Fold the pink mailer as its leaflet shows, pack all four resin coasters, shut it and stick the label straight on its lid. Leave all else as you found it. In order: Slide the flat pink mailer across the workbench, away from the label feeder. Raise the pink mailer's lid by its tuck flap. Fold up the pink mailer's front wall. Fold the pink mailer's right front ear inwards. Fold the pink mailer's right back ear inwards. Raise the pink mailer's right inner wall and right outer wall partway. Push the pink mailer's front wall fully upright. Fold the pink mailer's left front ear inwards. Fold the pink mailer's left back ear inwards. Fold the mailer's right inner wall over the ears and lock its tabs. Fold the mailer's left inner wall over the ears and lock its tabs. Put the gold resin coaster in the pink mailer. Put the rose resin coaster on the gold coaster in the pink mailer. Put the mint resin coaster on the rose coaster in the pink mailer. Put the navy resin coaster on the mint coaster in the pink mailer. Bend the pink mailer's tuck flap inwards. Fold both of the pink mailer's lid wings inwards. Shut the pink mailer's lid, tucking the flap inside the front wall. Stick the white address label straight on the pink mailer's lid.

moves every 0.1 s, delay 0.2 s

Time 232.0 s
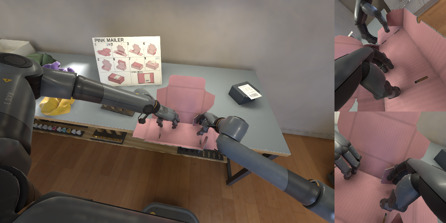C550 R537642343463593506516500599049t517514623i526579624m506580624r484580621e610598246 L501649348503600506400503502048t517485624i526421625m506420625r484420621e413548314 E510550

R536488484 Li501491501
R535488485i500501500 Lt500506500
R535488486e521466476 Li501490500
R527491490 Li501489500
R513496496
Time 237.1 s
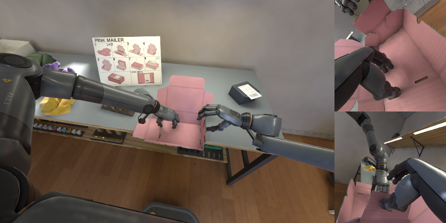C550 R537618333430571511440434545050t517514624i527580625m506580624r484580621e624560252 L501649348503600506400503502049t517486623i526421625m506420625r484420621e413548314 E510550

R491502503
R513488499 Li501491500
R525480497 Lt499504500
R528479497
R526479499 Lt499505500
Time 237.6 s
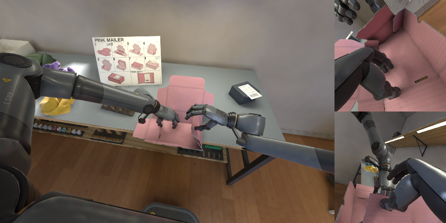C551 R528618334430571511440434545049t517514624i527580625m506580624r484580621e623563256 L501649348503600506400503502049t517486623i527420625m506420625r484420621e413548314 E510550

R524479502 Li501491500
R516486503
Rt500499500
R501501502
R500501502
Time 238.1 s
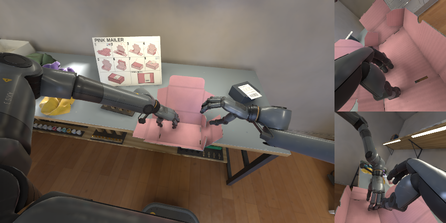C550 R541607333430571512440434545048t517515624i527580625m506580624r484580621e626553249 L501649348503600506400502502049t517486623i527420625m506420625r484420621e413548314 E510550

Rt500499500
hold
Rt500497500i500503500m500501500 Lt499506501
Rt500490501i501510501m500507501r501491498
Rt500481500i502519500m500516501r502473484
Rt500479499i502520499m500522500r503461460
